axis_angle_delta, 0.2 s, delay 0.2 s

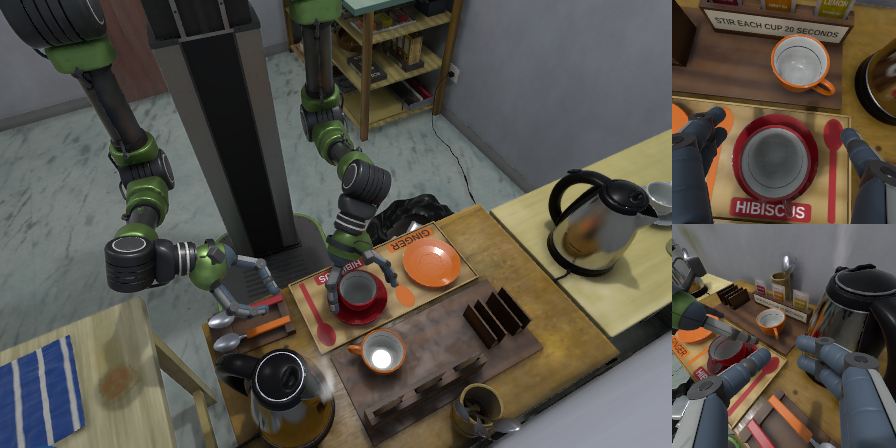R 503 -36 199, 60 64 -47, 73 -68 0, 26, tips 0 -22 146, 12 21 146, -12 21 146. L 512 157 109, 52 9 -85, 14 -99 -1, 120, tips 0 69 145, 12 -67 147, -12 -68 147. Base. Camera 871 -9 865, -58 18 -80, 33 94 -3

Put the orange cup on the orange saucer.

right position: 0.1 0.0 -0.1; gripper: 2.6; thumb: 0.0 0.0 0.0; index: 0.0 0.0 0.0; middle: 0.0 0.0 0.0
left position: 9.8 -0.4 -0.5; rotation: -0.07 0.09 0.99 20.7; thumb: 0.0 0.0 0.0; index: 0.0 -0.1 0.0; middle: 0.0 0.0 0.0
base: 0.0 0.0 0.0
